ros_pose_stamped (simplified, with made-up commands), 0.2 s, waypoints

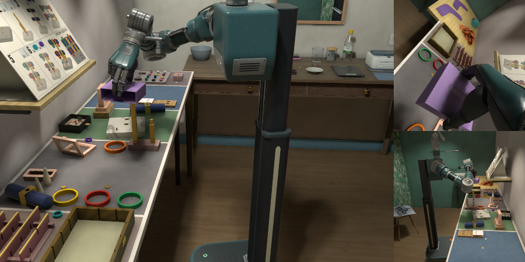R 420 3 288, 24 -9 -97, 34 94 -1, 91, tips 15 -10 124, 24 99 125, 6 92 125, -10 41 60, -22 40 54. Base. Camera 353 1255 707, -12 -90 -42, -99 14 0
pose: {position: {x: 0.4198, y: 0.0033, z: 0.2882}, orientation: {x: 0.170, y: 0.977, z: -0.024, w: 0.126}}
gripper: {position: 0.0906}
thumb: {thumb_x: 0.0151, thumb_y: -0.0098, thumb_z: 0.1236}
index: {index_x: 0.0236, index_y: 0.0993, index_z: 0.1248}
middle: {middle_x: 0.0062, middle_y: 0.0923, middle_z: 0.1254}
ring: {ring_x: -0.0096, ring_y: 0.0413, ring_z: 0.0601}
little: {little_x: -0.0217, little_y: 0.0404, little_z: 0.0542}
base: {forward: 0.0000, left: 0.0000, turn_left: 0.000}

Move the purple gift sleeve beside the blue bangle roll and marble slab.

pose: {position: {x: 0.4199, y: 0.0046, z: 0.2882}, orientation: {x: 0.170, y: 0.977, z: -0.024, w: 0.126}}
gripper: {position: 0.0762}
thumb: {thumb_x: 0.0150, thumb_y: -0.0040, thumb_z: 0.1260}
index: {index_x: 0.0236, index_y: 0.0967, index_z: 0.1253}
middle: {middle_x: 0.0061, middle_y: 0.0888, middle_z: 0.1253}
ring: {ring_x: -0.0097, ring_y: 0.0414, ring_z: 0.0600}
little: {little_x: -0.0215, little_y: 0.0404, little_z: 0.0541}
base: {forward: -0.0001, left: -0.0072, turn_left: 0.000}
